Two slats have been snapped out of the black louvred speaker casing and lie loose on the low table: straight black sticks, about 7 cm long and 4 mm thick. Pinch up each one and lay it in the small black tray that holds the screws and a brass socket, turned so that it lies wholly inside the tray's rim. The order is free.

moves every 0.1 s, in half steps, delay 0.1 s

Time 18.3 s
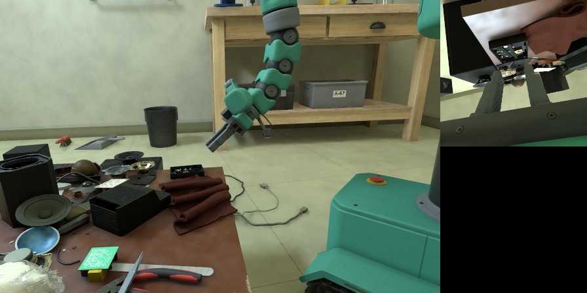C516 R492551432427566482519495402030e538448447

done
